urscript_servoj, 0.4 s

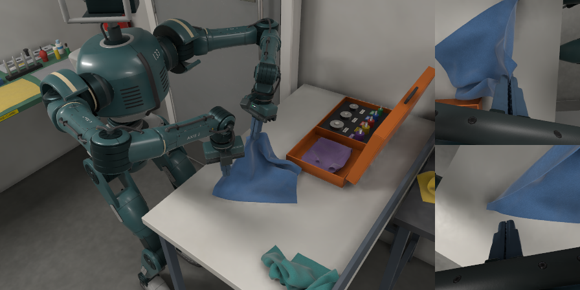R joints 95 14 -103 97 99 -73 -61, 397 19 116, -9 9 -99, 63 78 2, 0. L joints 84 58 -87 118 97 -79 -46, 387 183 146, -6 -24 -97, -97 25 0, 3. Torso joints 372. Base. Camera 968 -587 879, -55 56 -62, 76 64 -9
servoj([1.6512, 0.2509, -1.8040, 1.6951, 1.7272, -1.2742, -1.0584]) # right
rq_move(255) # right
servoj([1.4713, 1.0171, -1.5189, 2.0557, 1.6873, -1.3844, -0.7989]) # left
rq_move(249) # left
set_torso([0.372])
set_base([0.000, 0.000, 0.0000])

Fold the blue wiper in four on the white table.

servoj([1.6327, 0.2202, -1.8393, 1.7270, 1.6567, -1.2567, -1.0643]) # right
rq_move(129) # right
servoj([1.4461, 1.0130, -1.5409, 2.0782, 1.6329, -1.3691, -0.7719]) # left
rq_move(245) # left
set_base([0.000, 0.000, -0.0003])
